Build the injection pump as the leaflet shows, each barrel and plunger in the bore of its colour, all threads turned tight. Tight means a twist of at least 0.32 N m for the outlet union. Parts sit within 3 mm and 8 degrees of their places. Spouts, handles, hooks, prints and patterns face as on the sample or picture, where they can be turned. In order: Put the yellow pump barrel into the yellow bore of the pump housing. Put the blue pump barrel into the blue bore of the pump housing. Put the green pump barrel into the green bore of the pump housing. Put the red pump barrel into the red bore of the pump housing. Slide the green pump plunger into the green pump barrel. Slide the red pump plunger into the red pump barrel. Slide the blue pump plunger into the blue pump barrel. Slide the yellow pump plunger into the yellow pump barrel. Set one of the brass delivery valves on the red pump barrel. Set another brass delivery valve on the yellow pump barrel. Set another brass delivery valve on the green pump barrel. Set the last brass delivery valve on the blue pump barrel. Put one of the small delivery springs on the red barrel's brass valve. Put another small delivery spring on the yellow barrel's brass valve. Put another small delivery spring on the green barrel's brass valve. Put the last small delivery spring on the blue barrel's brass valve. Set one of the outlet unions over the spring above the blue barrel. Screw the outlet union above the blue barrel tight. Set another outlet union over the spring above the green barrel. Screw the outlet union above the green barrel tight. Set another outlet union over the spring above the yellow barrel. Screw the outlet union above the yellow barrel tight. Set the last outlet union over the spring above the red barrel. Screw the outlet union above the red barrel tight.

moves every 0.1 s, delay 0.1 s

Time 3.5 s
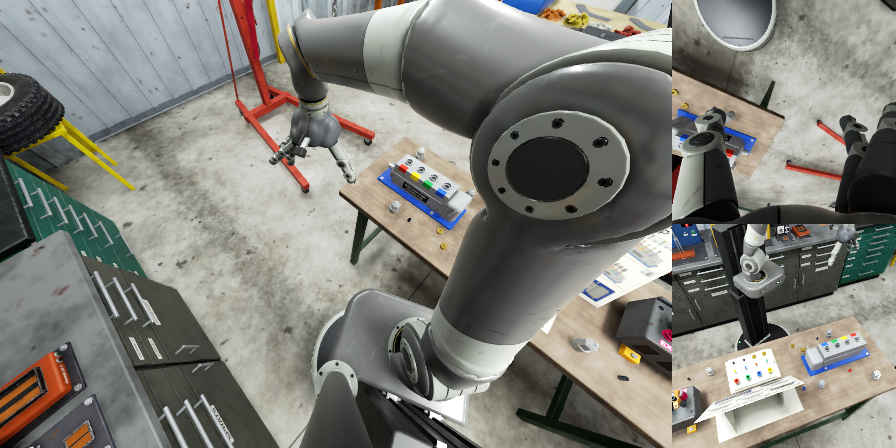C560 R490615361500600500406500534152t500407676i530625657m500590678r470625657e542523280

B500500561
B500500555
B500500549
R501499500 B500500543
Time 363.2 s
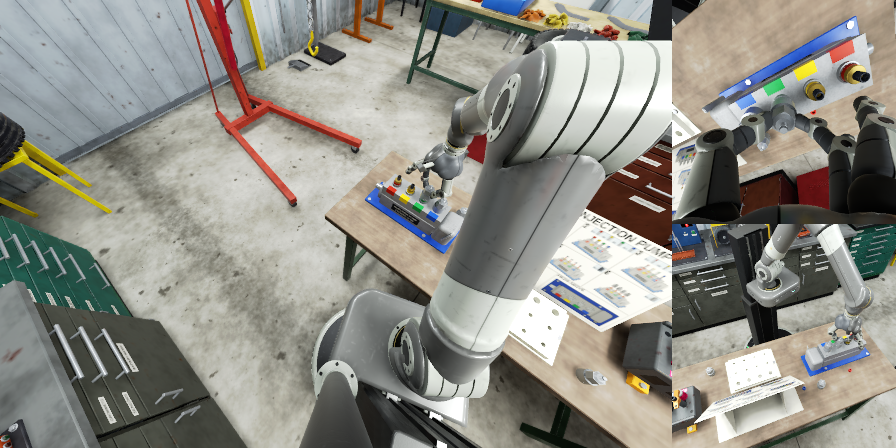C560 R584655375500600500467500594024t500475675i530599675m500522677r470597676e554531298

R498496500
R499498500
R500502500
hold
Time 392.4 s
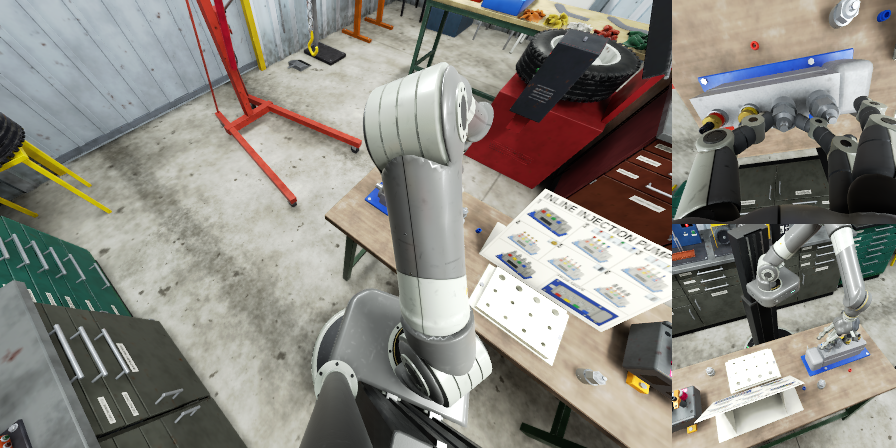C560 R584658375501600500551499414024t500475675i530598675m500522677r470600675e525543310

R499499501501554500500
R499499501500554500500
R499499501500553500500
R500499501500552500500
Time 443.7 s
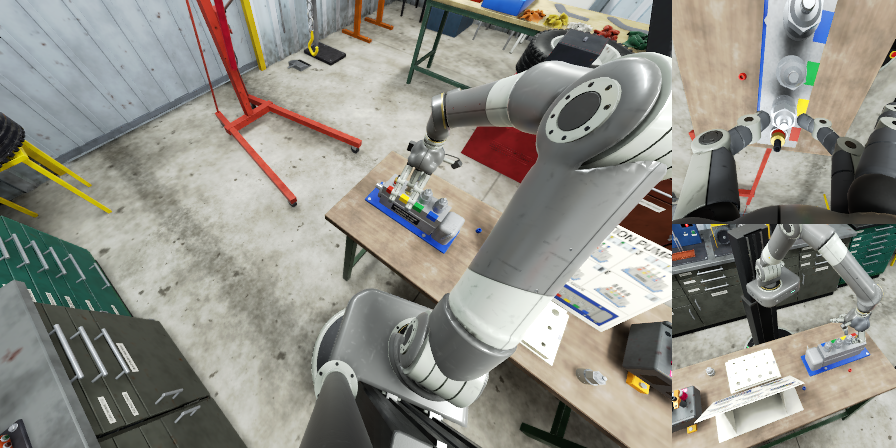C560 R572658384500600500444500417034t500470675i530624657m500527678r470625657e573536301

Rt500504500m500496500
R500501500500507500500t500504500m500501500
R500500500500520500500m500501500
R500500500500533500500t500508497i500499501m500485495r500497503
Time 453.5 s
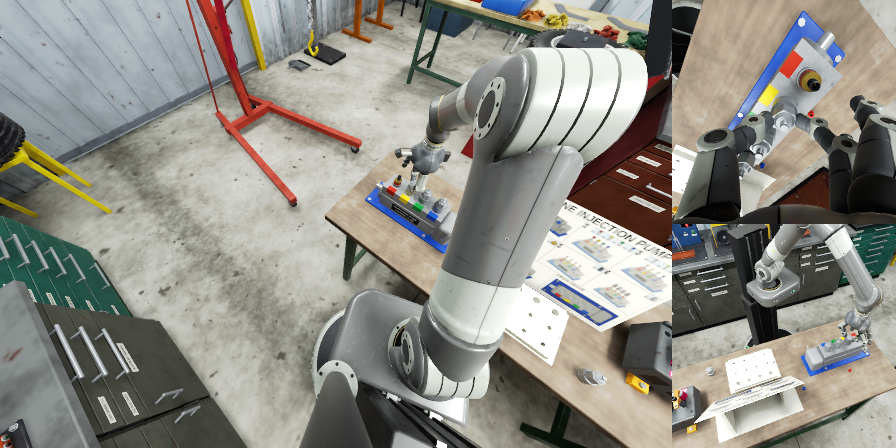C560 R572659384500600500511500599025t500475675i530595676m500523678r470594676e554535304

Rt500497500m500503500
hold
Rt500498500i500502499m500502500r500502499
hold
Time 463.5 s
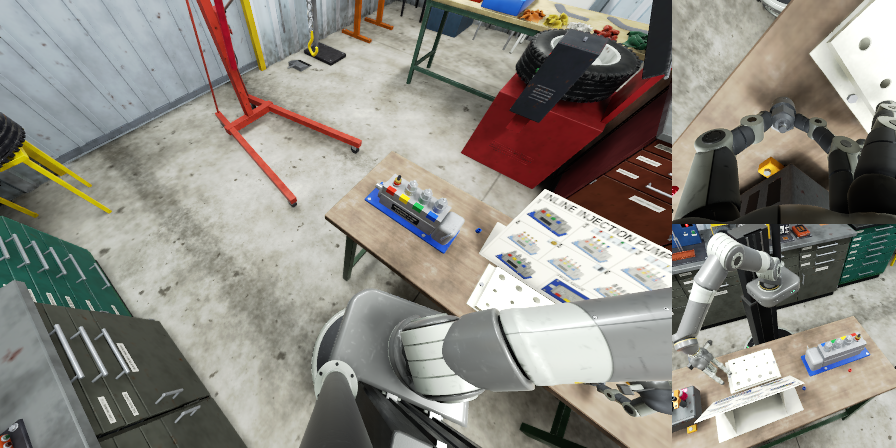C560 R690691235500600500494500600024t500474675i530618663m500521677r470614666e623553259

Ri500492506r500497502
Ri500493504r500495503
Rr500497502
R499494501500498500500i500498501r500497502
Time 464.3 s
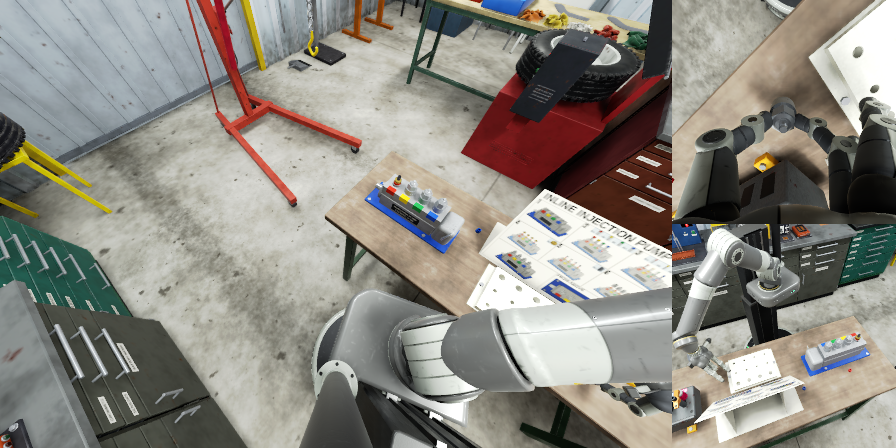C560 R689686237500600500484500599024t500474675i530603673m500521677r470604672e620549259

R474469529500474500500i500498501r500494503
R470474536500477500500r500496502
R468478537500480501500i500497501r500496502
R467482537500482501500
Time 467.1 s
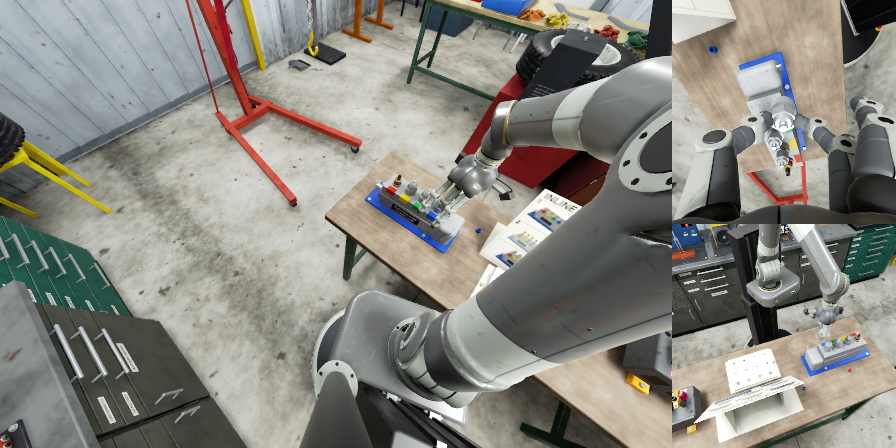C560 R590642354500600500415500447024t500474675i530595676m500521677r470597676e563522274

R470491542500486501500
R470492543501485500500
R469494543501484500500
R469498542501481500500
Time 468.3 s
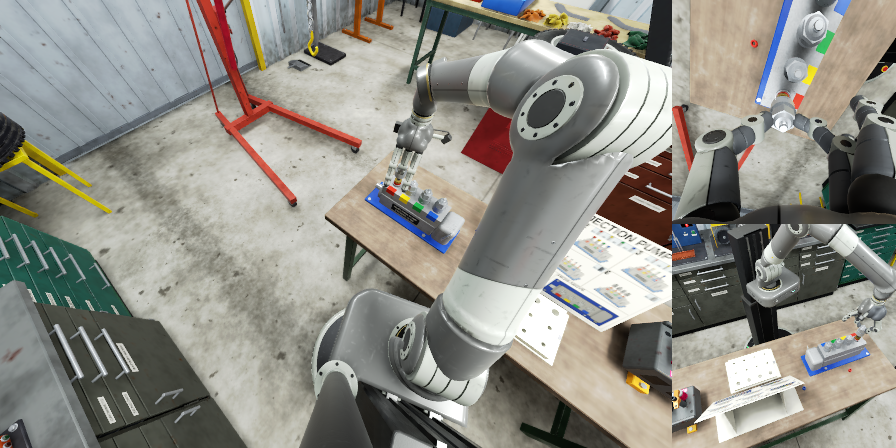C560 R561646394500600500462500408024t500474675i530595676m500521677r470597676e566536304

hold
hold
hold
hold
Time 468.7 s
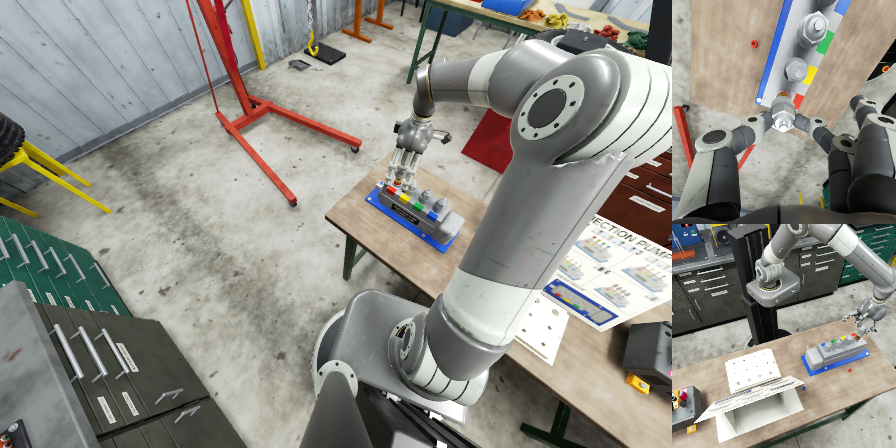C560 R561646394500600500462500408024t500474675i530595676m500521677r470597676e567536304

R501505500
R502512500
R501516500
R500517500
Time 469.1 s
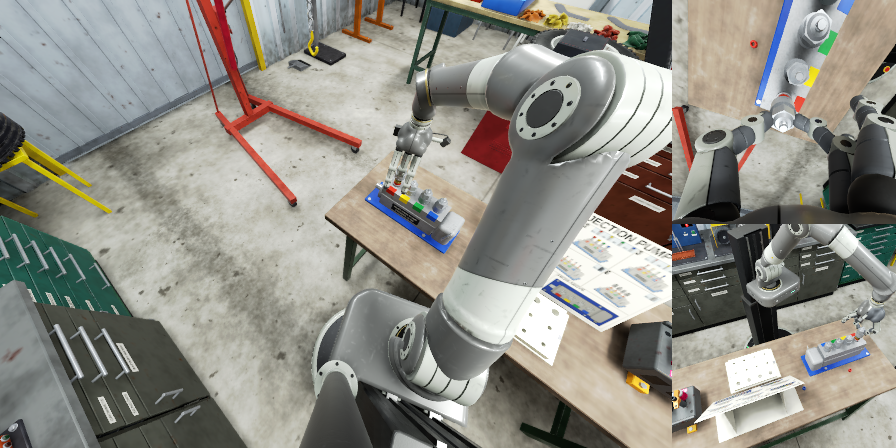C560 R561650394500600500461500408024t500474675i530595676m500521677r470597676e567537305

R500513500
R500507500
R500502499
hold
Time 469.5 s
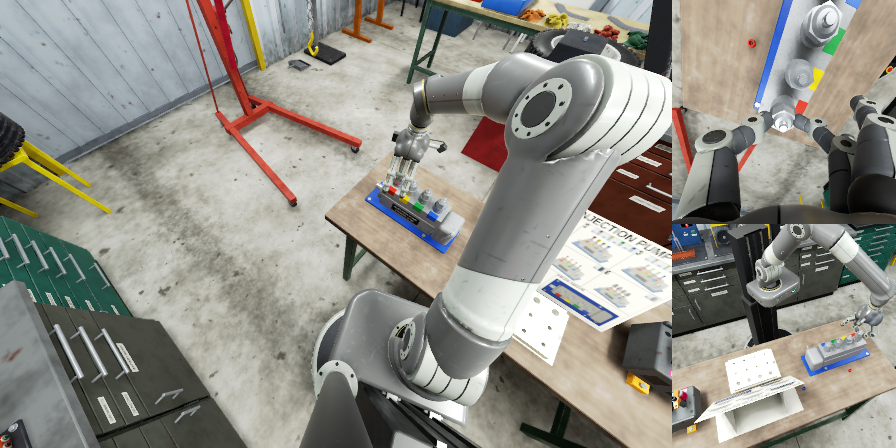C560 R561655394500600500461500408024t500474675i530595676m500521677r470597676e568539307

hold
hold
R500501499
R499504499
R499505499
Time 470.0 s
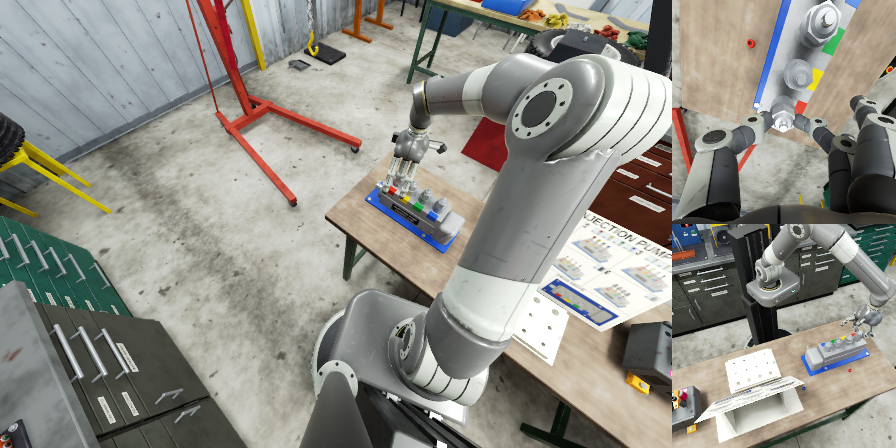C560 R561655394500600500461500408024t500474675i530595676m500521677r470597676e568539307

R500504500
R500503500
R500502500
R500501500
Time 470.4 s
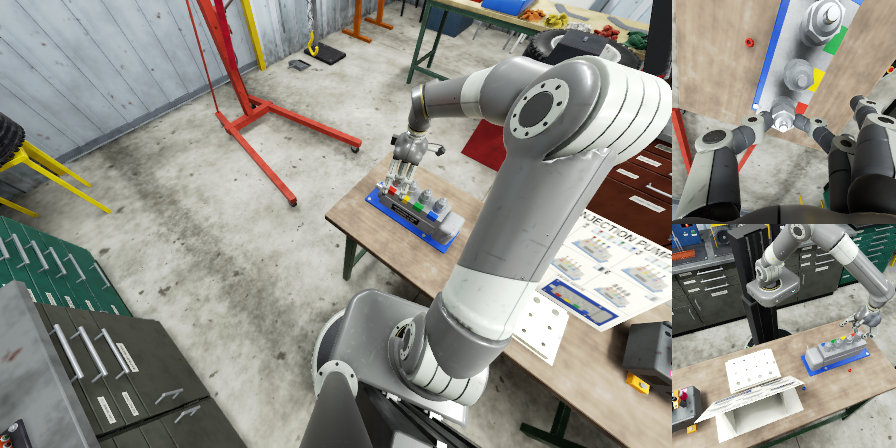C560 R561657394500600500461500408024t500474675i530595676m500521677r470597676e568539308

R500500499
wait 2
Rt500514496m500479492
R500499499t500501500m500499500
R500500500t500499500m500501500
R500502501t500503499i500529481m500496499r500527481
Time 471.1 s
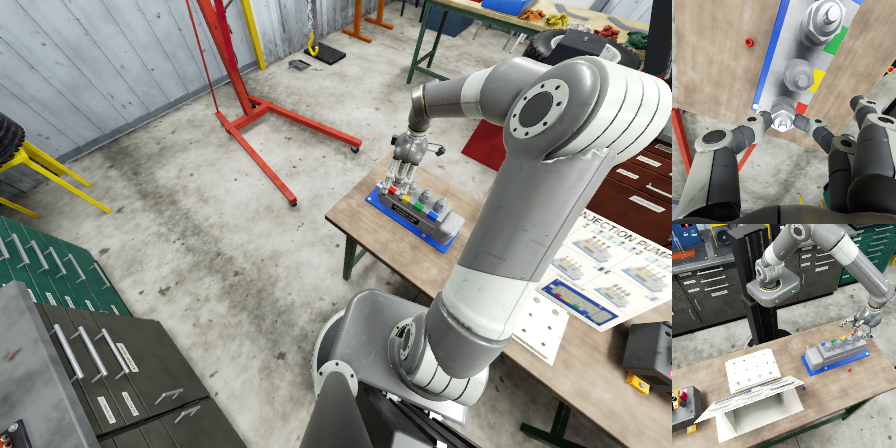C560 R561657394500600500461500408026t500472676i530595676m500522677r470597676e568540308

Rt500515495i500524485m500478492r500522486
R500502501t500525491i500513492m500464484r500512493
Rt500527489i500493505m500460480r500493504
Ri500492505r500492505
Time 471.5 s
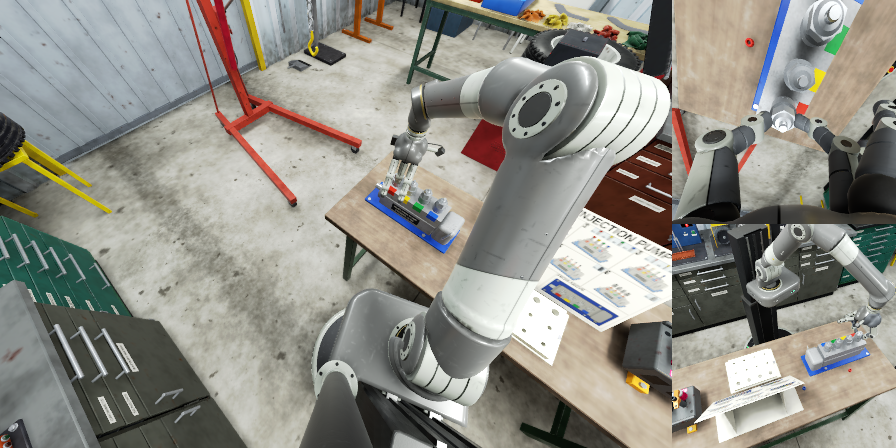C560 R561658394500600500461500408024t500474675i530616664m500522677r470616664e568540308

Ri500492505r500492505
Ri500492505r500492505
Ri500492505
Ri500492505r500492505
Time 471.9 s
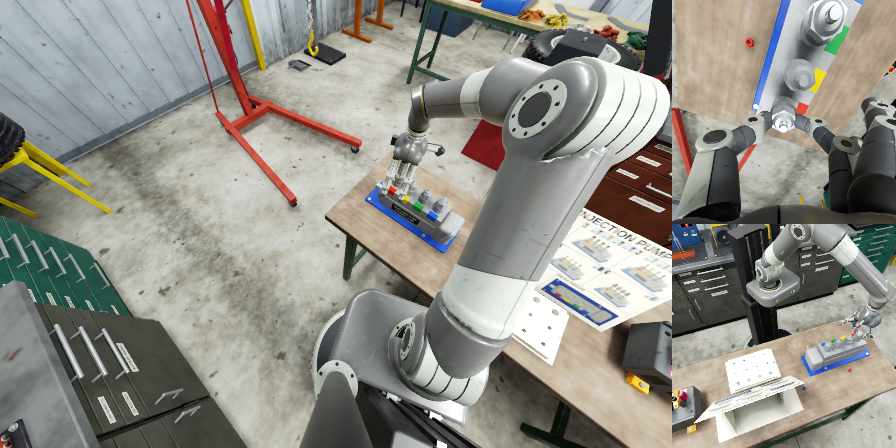C560 R561658394500600500461500408024t500475675i530605671m500522677r470605671e568540309

Ri500494503m500460480r500492504
R500502500
hold
Ri500497501r500498501
hold
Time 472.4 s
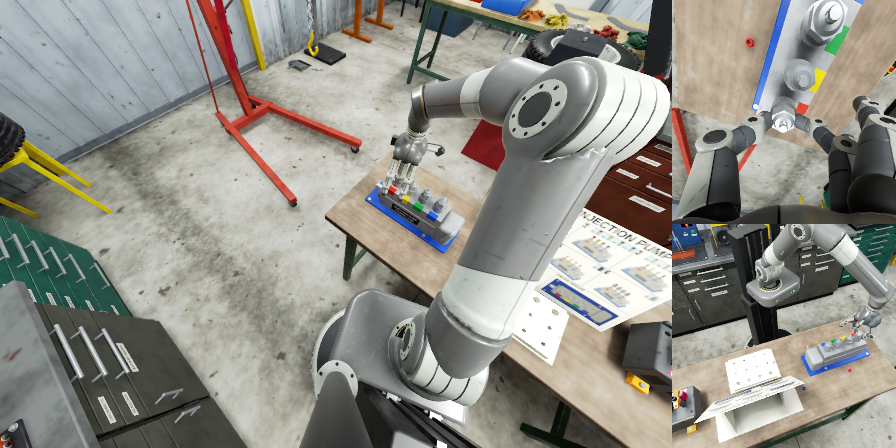C560 R561658394500600500461500408024t500474675i530596676m500522677r470595676e568540308

hold
R500503501
R500503501500502500500
R500502501500511500500
R500502501500523500500
R500503501500537500500
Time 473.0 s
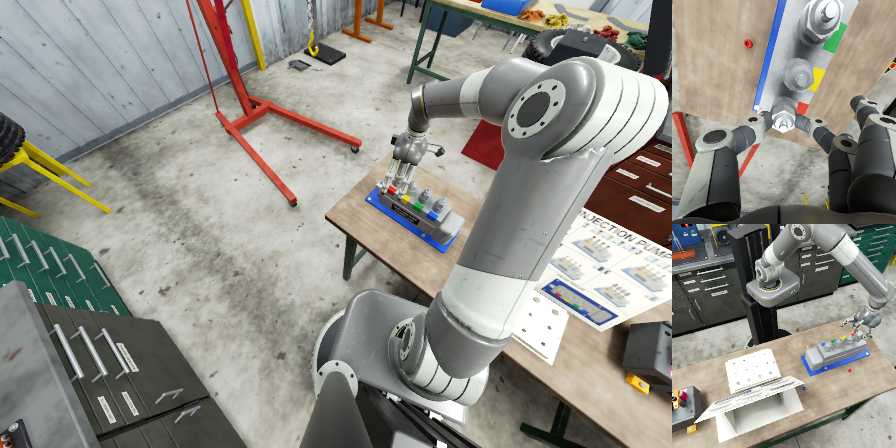C560 R561658394500600500455500411024t500475675i530595676m500522677r470595676e568540309

R500503501500547500500
R500502501500552500500
R500502501500553499500
R501502501500553499500
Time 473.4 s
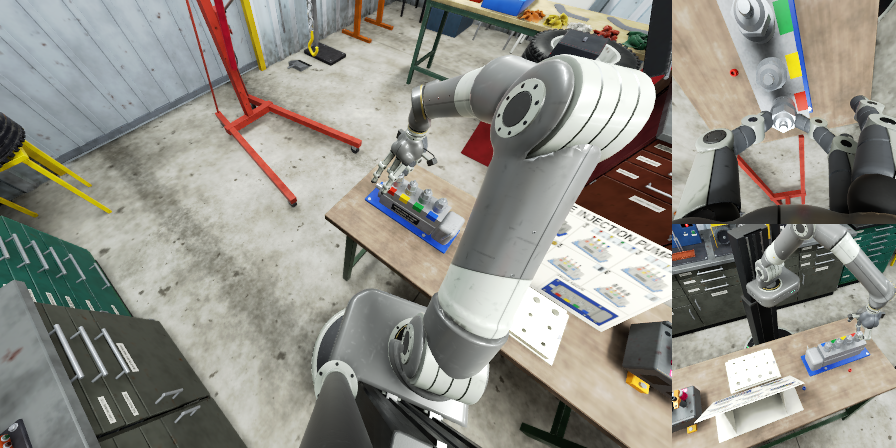C560 R561658394499600500410499457024t500475675i530595676m500522677r470595676e563539309

R501502500500553500500
R501502500500553500500
R501502500500553500500
R501502500500553499500
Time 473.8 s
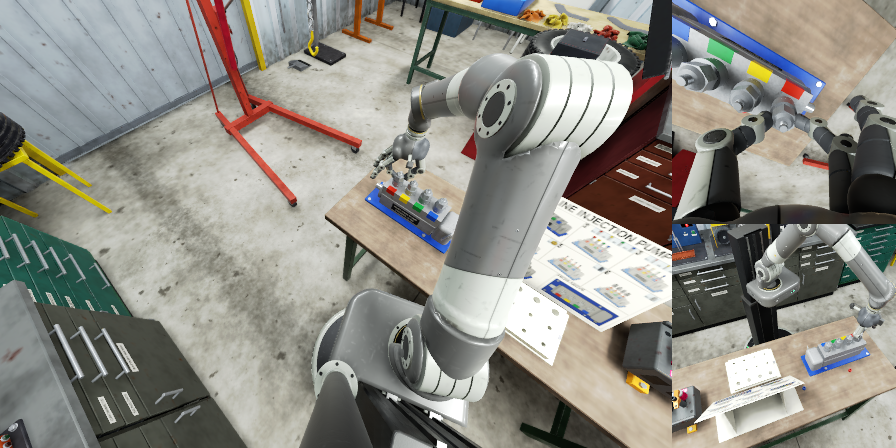C560 R561658394500600500407500536024t500475675i530595676m500522677r470595676e557539309

R501502500500553499500
R501502500500553500500
R501502500500553500500
R501502500500553500500
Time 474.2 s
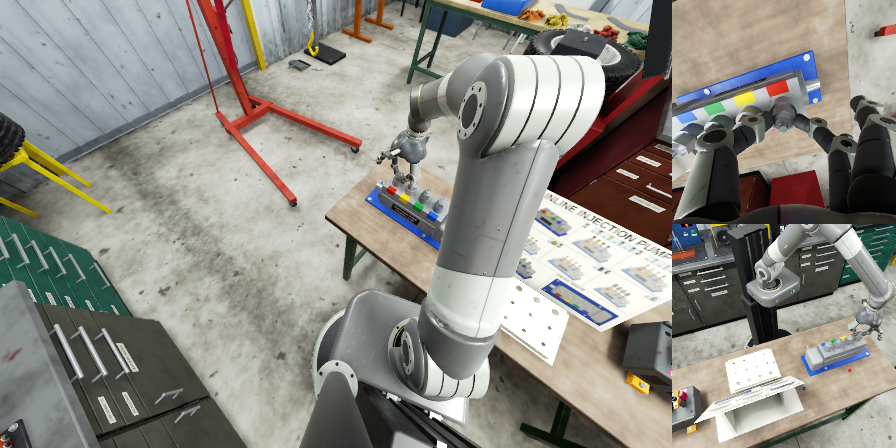C560 R561658394500600500461500592024t500475675i530595676m500522677r470595676e552539310

R500502499500553500500
R500502499500553500500
R500502500499553500500e481504504
R500502499499553500500
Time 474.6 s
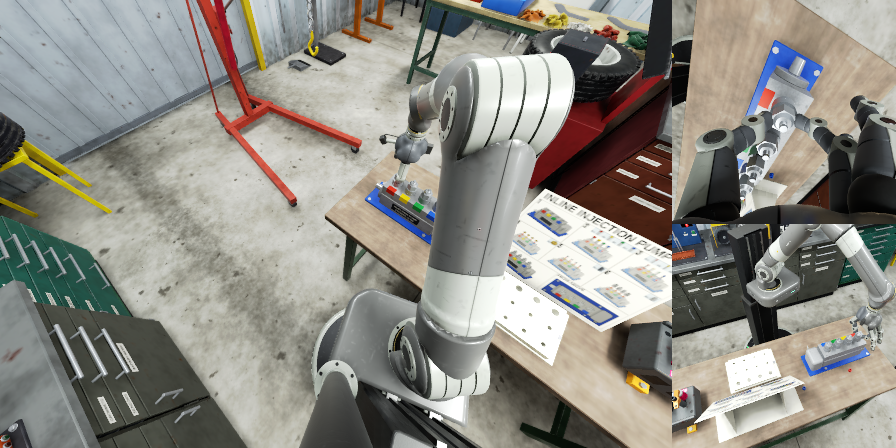C560 R561658394500600501540499592024t500475675i530595676m500522677r470595676e545539310

R500502499500552500500
R500502499500553500500
R500502500500551500500
R500502500500542500500
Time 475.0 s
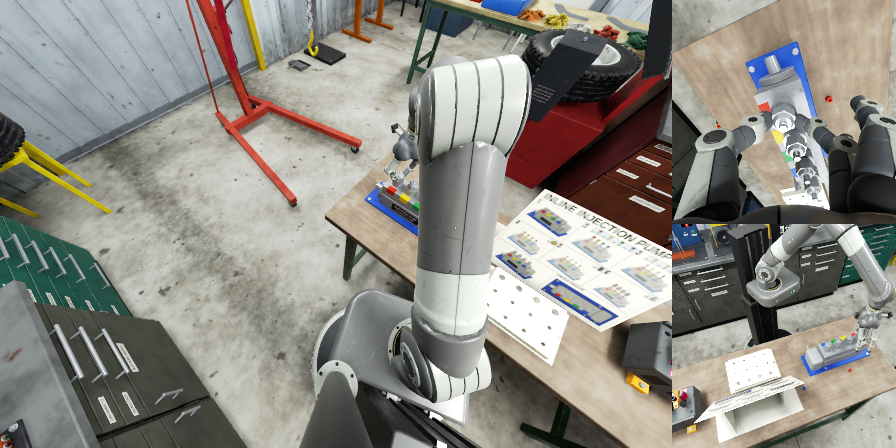C560 R561658394500600500594500535024t500475675i530595676m500522677r470595676e538541311

R499502500500530500500
R499502500499516500500
hold
hold
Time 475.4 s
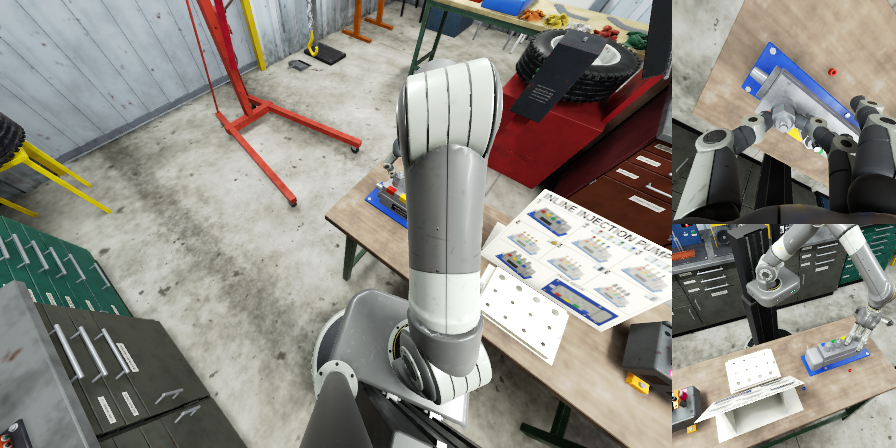C560 R561658394500600500599500489024t500475675i530595676m500522677r470595676e533542312

Rt500519493m500469486
R499501500t500507498m500489497
Rt500499500m500501500
Rt500498500m500502500
R500501500t500497500m500502500
Rm500501500
Rt500498500
Rt500499500
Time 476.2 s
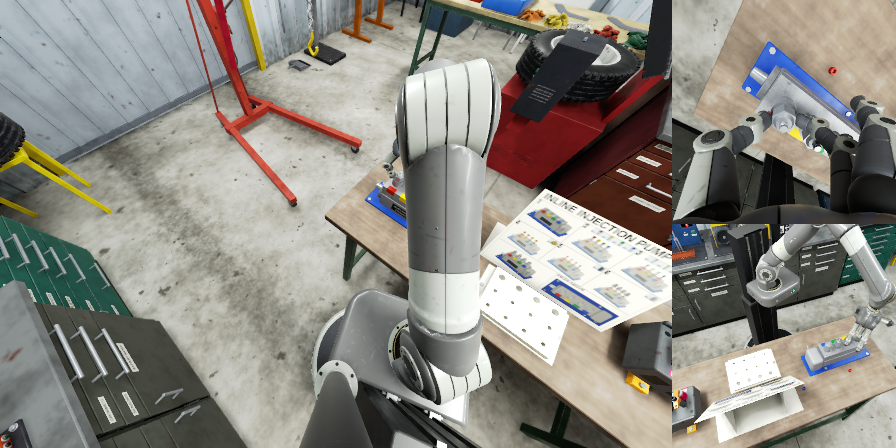C560 R561658394500600500599500489030t500471675i530595676m500525677r470595676e533542312

hold
R500498500
R500496500
R500493500
R500490500501498500500
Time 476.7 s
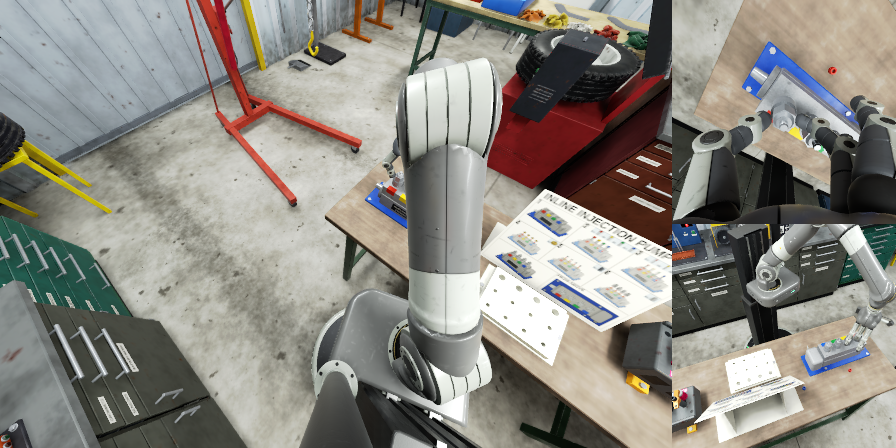C560 R561657394500600499599500489031t500471675i530595676m500525677r470595676e533542312

R500493500501488500500
R500498499500475500500i500512494m500502500r500512494
R500500500499460500500t500499500i500517491r500517491
R501500500500450500500i500517490m500503501r500520487
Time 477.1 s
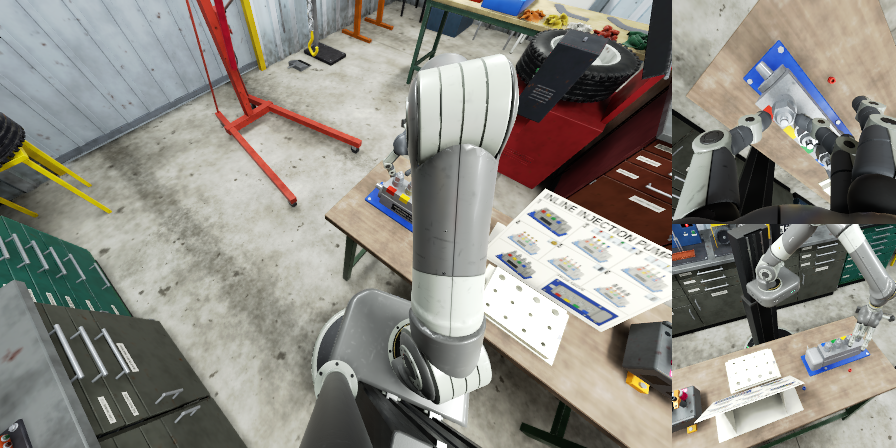C560 R561655394500600500599500516032t500471675i530601674m500526677r470600674e536540310

R501500500500447500500t500498501i500516489r500516489
R500500499500446500500i500514490r500513490
R500500500500446500500i500511492r500509493
R500500500500446500500i500506495r500505495e512498499
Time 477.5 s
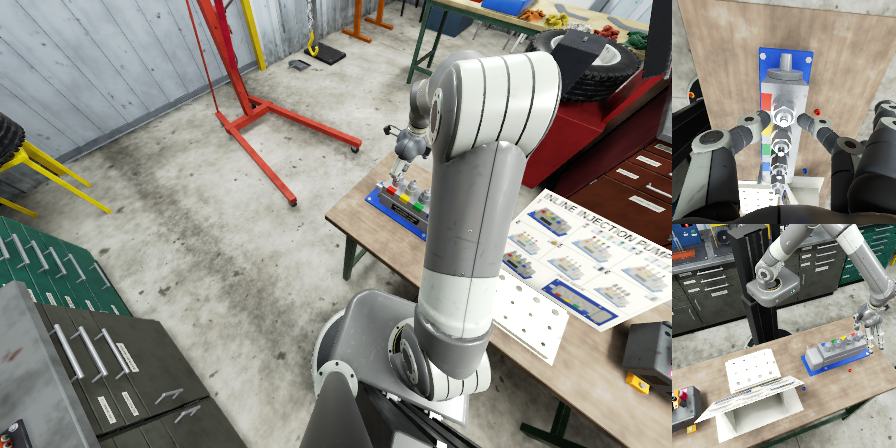C560 R561655394500600500555500583036t500469676i530620661m500528678r470620661e543538309

R500499500500446500500r500503497
R500500500499447500500i500501499
R500500500499447500500i500503497
R500500500500446500500i500503497
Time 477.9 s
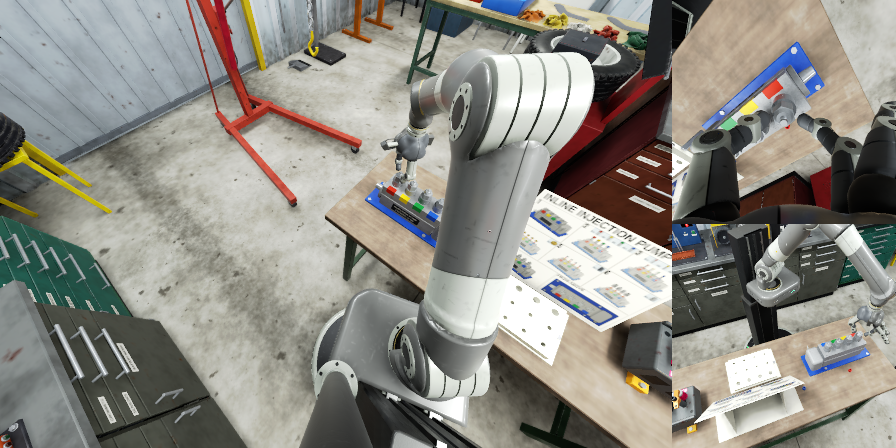C560 R561655394500600500476500597036t500469676i530622659m500528678r470624657e549538309

R500500500500447500500
R500500499500448500500i500503497
R501500500500449500500
R501500500500450500500
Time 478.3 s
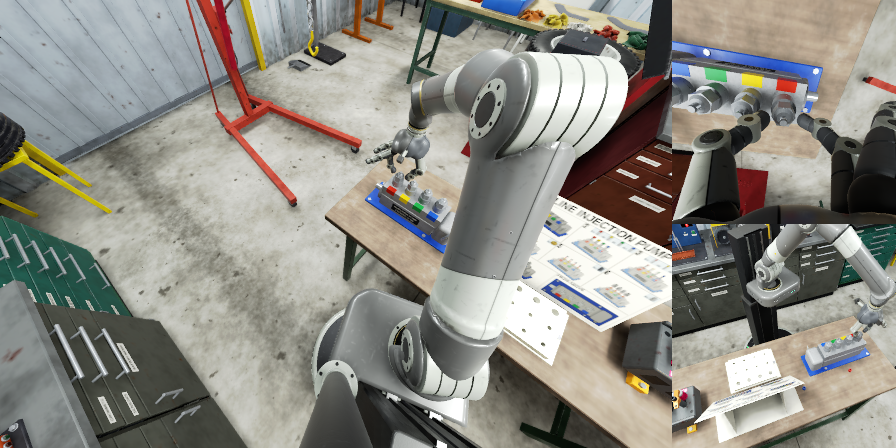C560 R561655394500600500412500548036t500469676i530622659m500528678r470624657e555538308

R500500500500450500500
R500500500499449500500
R500500500499448500500
R500500500500449501500e510502499
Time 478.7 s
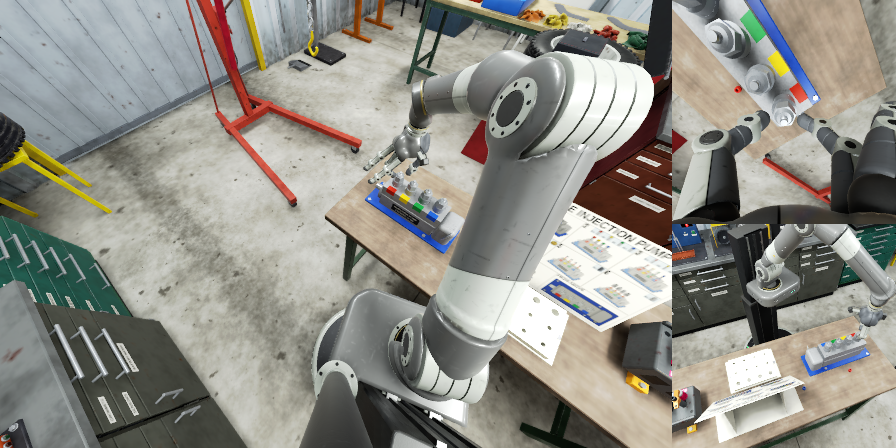C560 R561655394500600500404500472036t500469676i530622659m500528678r470624657e561538308

R500500500500455501500
R500500500500464500500
R500503500500477500500
R500508500500491500500t500501500i500503498m500499500
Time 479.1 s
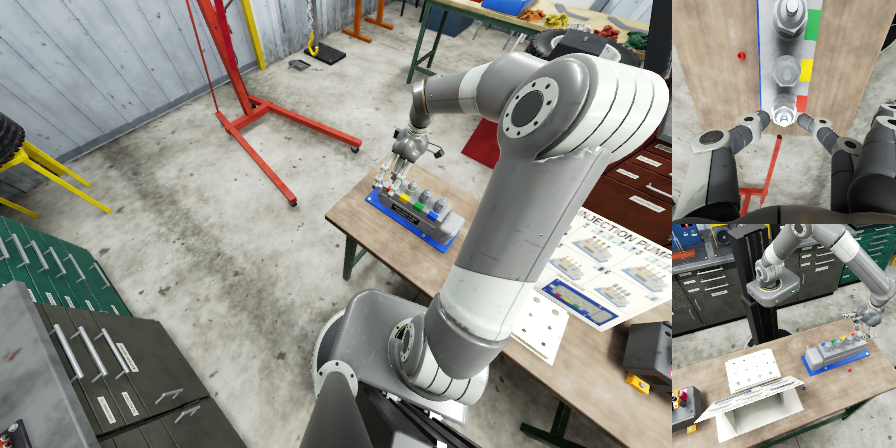C560 R561655394500600500439500421036t500469676i530622659m500528678r470624657e565539307

R500508500t500506500m500495500
R500505500
R500503499t500506500m500495500
Rt500506500m500499500
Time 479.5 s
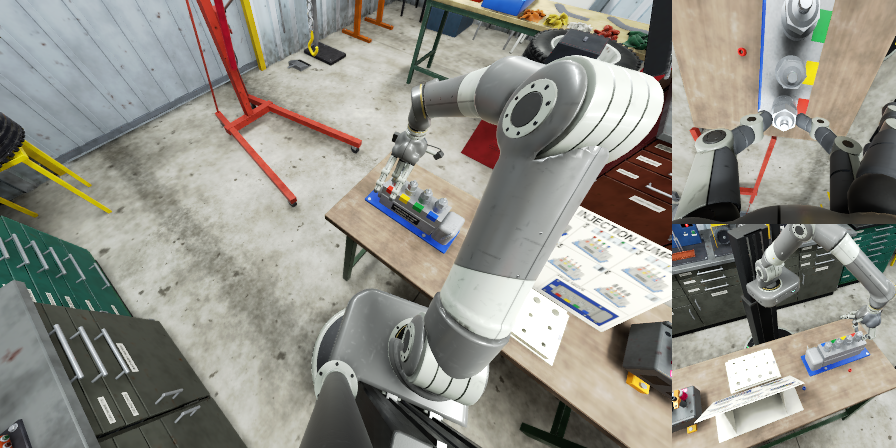C560 R561658394500600500442500419029t500473676i530624657m500525678r470624657e566540309

R501501500500508500500t500506498i500499501m500491497r500499501
R500501500500520500500t500517493i500494505m500475490r500496504
R500501499500533500500t500525489i500493506m500461481r500493506
R500501499500545500500t500527488i500492506m500459479r500492506
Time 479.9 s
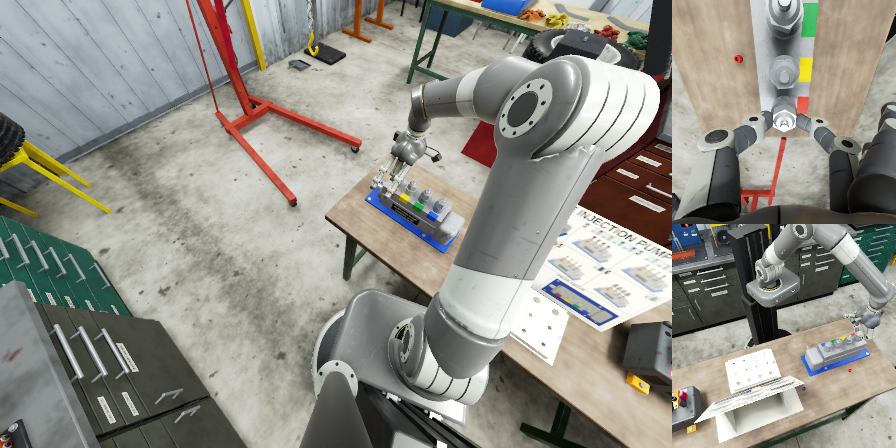C560 R561658394500600500426500433025t500475676i530622659m500523677r470623659e565540309

R500500500500550500500t500527488i500492506m500459479r500492506
R500500500500551500500i500492506r500492506
R500500500500552500500i500492505r500492505
R500500500500553500500i500492505r500492505
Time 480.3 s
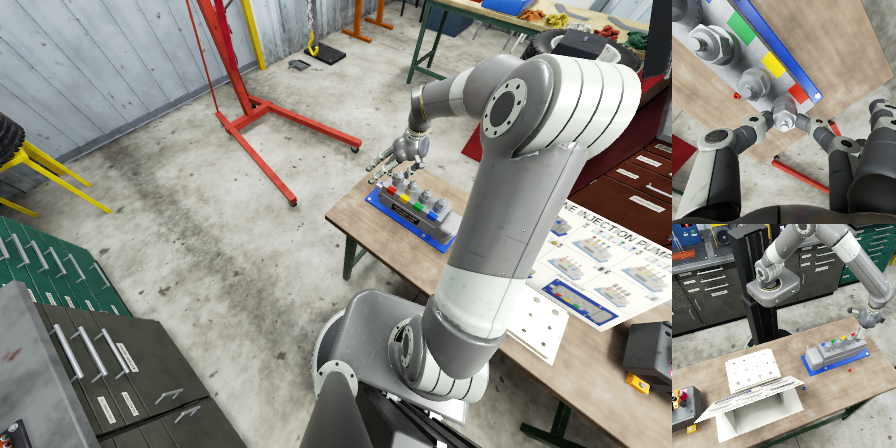C560 R561658394500600500400500502024t500476675i530612667m500523677r470613666e560539309

R500500500500554500500i500492505r500492505
R500500500500554499500i500492505r500492505
R500500500500554499500i500492505r500492505
R500500500500554500500i500492504r500491504e482500502
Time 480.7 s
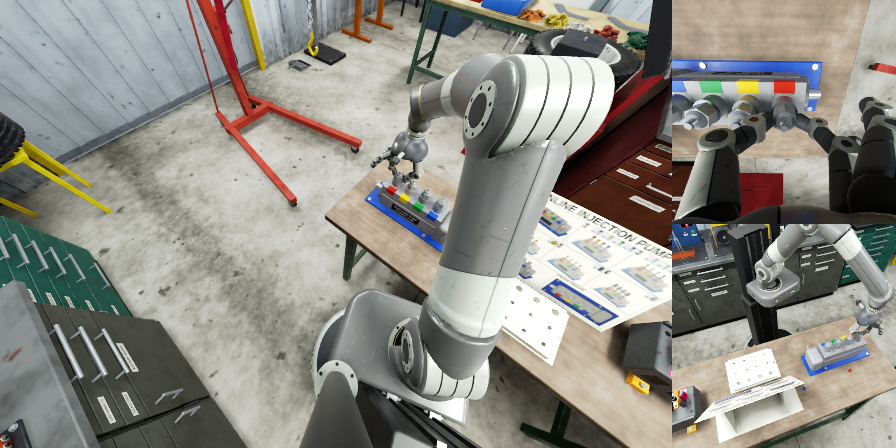C560 R561658394500600500435500576024t500476675i530603672m500523677r470603672e554539309

R500500500500554500500
R500500500500554500500
R500499500500554500500i500497501r500498501
R500499500500554500500
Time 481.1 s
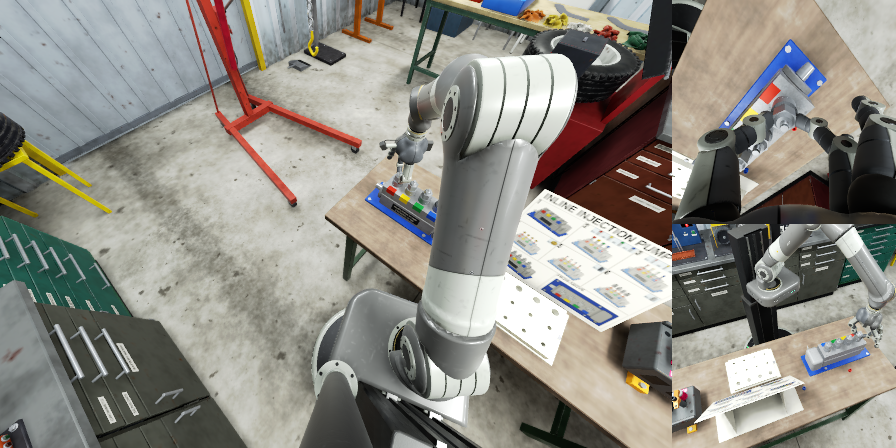C560 R561658394500600500512500599024t500476675i530596676m500523677r470595675e547539310

R500500501500554500500
R500499501500554500500
R500499501500554500500
R500499500500554500500
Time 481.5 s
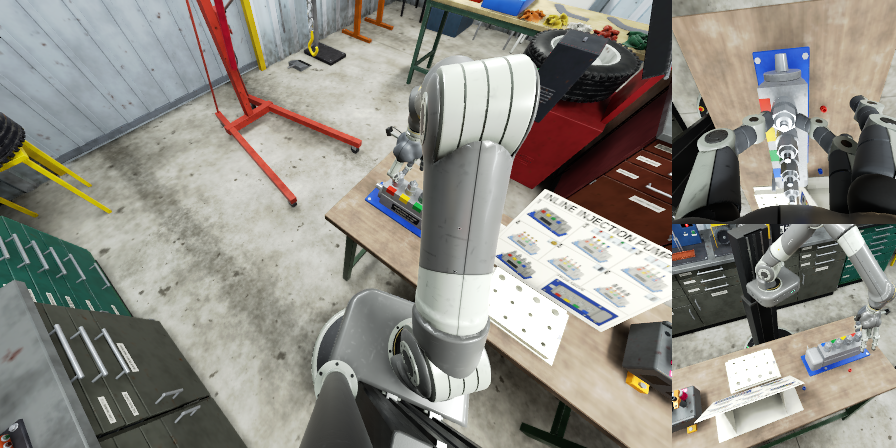C560 R561658394500600500582500558024t500476675i530594676m500523677r470595676e540540311

R500499500500549500500
R500499501500539500500
R500499501500526500500e488505502
R500499501500512500500
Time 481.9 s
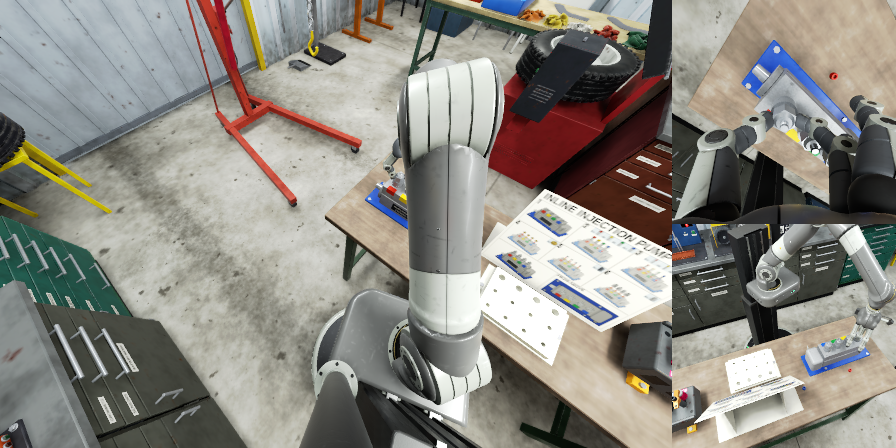C560 R561658394500600500600500494024t500476675i530594676m500523677r470594676e534542312

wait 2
Rt500522491m500467485
Rt500509497m500486496
Rt500499500m500501500
Rt500498500m500502500
R500499500t500497500m500503500
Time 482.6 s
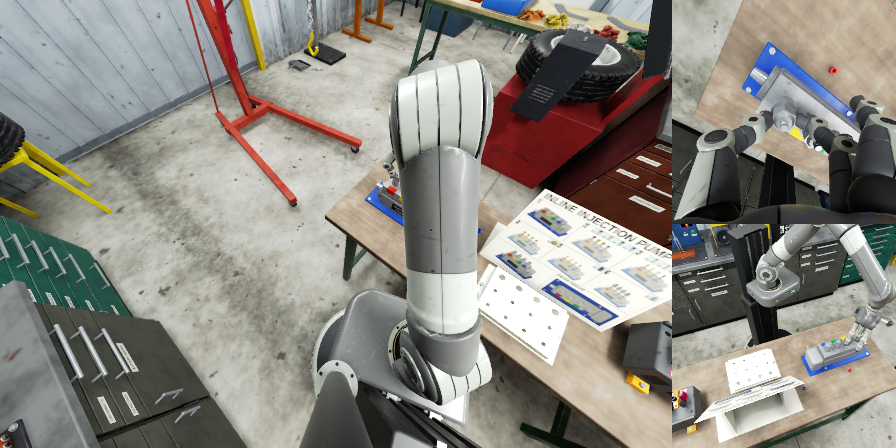C560 R561658394500600500599500487027t500474676i530594676m500524678r470594676e532543312

Rt500497500m500503500
hold
Rt500498500i500507497r500507497
Rt500498500i500516491m500501500r500516491
Ri500517491m500501500r500517491
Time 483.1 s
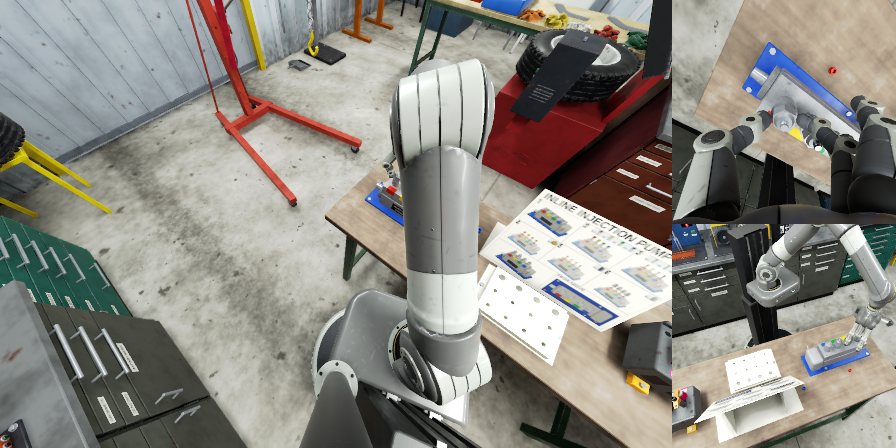C560 R561658394500600500599500488034t500471676i530598675m500528678r470598675e532542312

Ri500516490r500516490
R500498500t500499500i500514490r500514490
R500497500i500512490r500512491
R500494500i500509493r500509493
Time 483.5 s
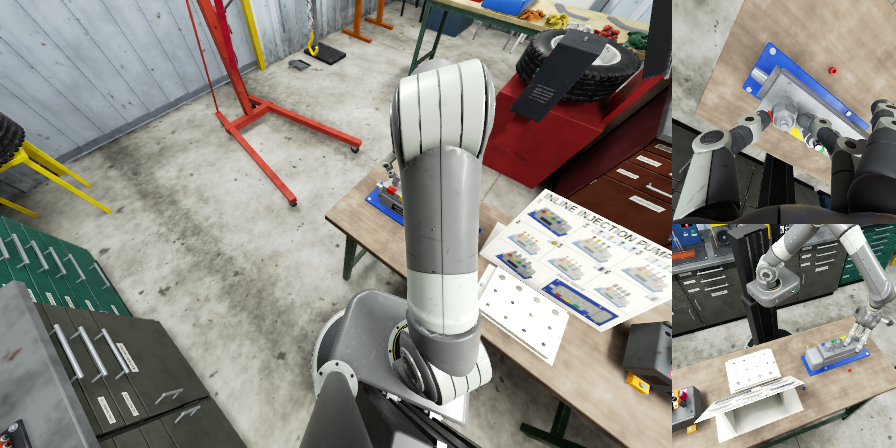C560 R561657394500600500599500488036t500469676i530617663m500529678r470617663e532542312

R500492500500498500500r500505496
R500494500500488500500i500503498
R501498500500476500500
R501500500500463500500
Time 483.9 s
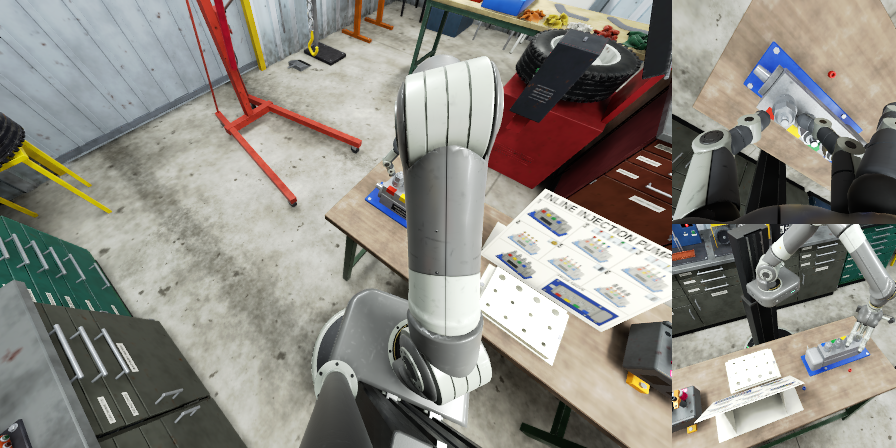C560 R561655394500600500600500501036t500469676i530625657m500529678r470624657e533541311

R501501500500452500500
R500500499500447500500
R500499499500446500500
R500500500500446500500
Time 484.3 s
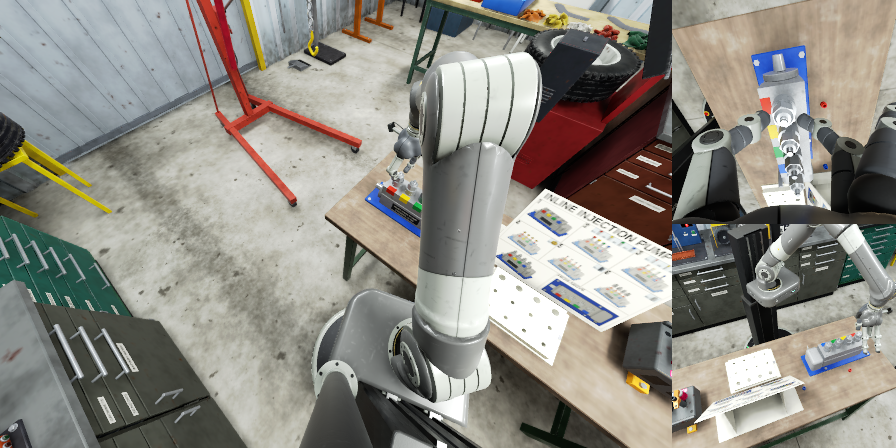C560 R561655394500600500573500568036t500469676i530625657m500529678r470625657e540539309

R500500500500446500500
R500500500500446500500
R500500500500446500500
R501500500499447500500
